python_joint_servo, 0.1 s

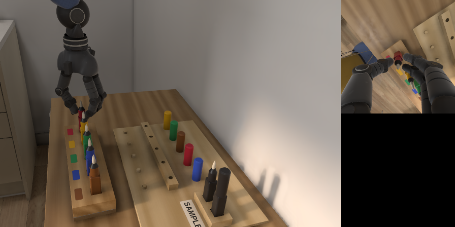R joints 134 0 -128 120 -38 21 -132, 560 111 113, 0 0 -100, 92 -39 0, 23, tips 0 -23 176, 15 22 178, -15 22 178. Torso joints 591. Camera 718 -651 517, 11 87 -47, 99 -9 6
arm.servo_j([2.330, -0.001, -2.240, 2.103, -0.659, 0.375, -2.304])
arm.gripper.move(0.023)
arm.move_thumb(0.000, -0.023, 0.176)
arm.move_index(0.015, 0.022, 0.178)
arm.move_middle(-0.015, 0.022, 0.178)
torso.move(0.591)

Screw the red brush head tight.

arm.servo_j([2.330, 0.000, -2.240, 2.103, -0.659, 0.375, -2.301])
arm.gripper.move(0.010)
arm.move_thumb(0.000, -0.014, 0.176)
arm.move_index(0.015, 0.012, 0.177)
arm.move_middle(-0.015, 0.012, 0.177)
